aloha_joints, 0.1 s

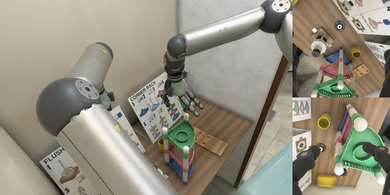R joints 125 14 -122 90 -69 35 -44, 561 -84 327, -2 -1 -100, -90 -44 2, 63, tips 0 -41 145, 23 103 129, 0 39 146, -23 100 132. L joints 131 15 -139 74 -67 47 -71, 633 204 376, -1 0 -100, 85 -52 -1, 126, tips 0 76 145, 23 -74 147, 0 -74 147, -23 -74 147. Torso joints 797. Base. Camera 80 309 916, 68 -36 -64, -55 -83 -12
[2.281, 0.261, -2.422, 1.288, -1.176, 0.826, -1.232, 1.00, 0.000, 0.076, 0.145, 0.023, -0.074, 0.147, 0.000, -0.074, 0.147, -0.023, -0.074, 0.147, 2.183, 0.242, -2.122, 1.566, -1.201, 0.608, -0.765, 0.50, 0.000, -0.041, 0.145, 0.023, 0.103, 0.129, 0.000, 0.039, 0.146, -0.023, 0.100, 0.132, 0.797, 0.000, 0.000, 0.000]

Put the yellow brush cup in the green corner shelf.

[2.281, 0.261, -2.421, 1.288, -1.176, 0.826, -1.232, 1.00, 0.000, 0.076, 0.145, 0.023, -0.074, 0.147, 0.000, -0.074, 0.147, -0.023, -0.074, 0.147, 2.197, 0.187, -2.149, 1.503, -1.187, 0.654, -0.932, 0.51, 0.000, -0.042, 0.145, 0.023, 0.103, 0.129, 0.000, 0.040, 0.146, -0.023, 0.104, 0.128, 0.797, 0.000, 0.000, 0.000]
